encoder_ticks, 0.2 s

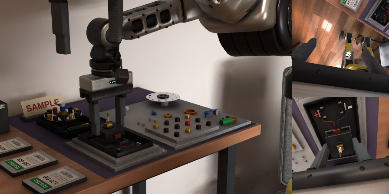R joints 87 2 -100 73 -90 79 -94, 457 45 900, 0 0 -100, 26 97 0, 55. L joints -8 122 33 126 -51 89 -134, 298 271 1142, 0 0 -100, 0 -100 0, 110. Torso joints 429. Base. Camera -190 824 1266, 55 -79 -28, -82 -57 -1
3035,2076,909,2882,1024,2952,980,55,1961,3433,2419,3476,1464,3056,528,110,429,0,0,2048

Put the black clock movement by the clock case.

3028,2075,904,2877,1020,2946,973,49,1961,3433,2419,3476,1464,3056,528,110,429,0,0,2048
